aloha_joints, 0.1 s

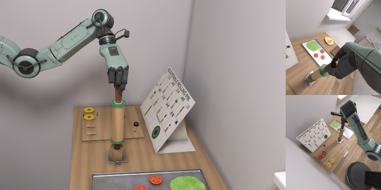R joints 24 51 77 -38 -110 53, 667 -381 1149, 0 0 -100, -10 -100 0, 10, tips 20 35 148, 21 76 150, 8 54 76, -13 52 67. Torso joints 713. Camera 192 -1276 1643, 49 74 -46, 85 -52 6
[0.416, 0.888, 1.340, -0.655, -1.913, 0.929, 0.09, 0.020, 0.035, 0.148, 0.021, 0.076, 0.150, 0.008, 0.054, 0.076, -0.013, 0.052, 0.067, 0.713]

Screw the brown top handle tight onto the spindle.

[0.416, 0.898, 1.319, -0.657, -1.921, 0.944, 0.08, 0.020, 0.034, 0.148, 0.021, 0.077, 0.150, 0.008, 0.053, 0.076, -0.013, 0.051, 0.068, 0.713]
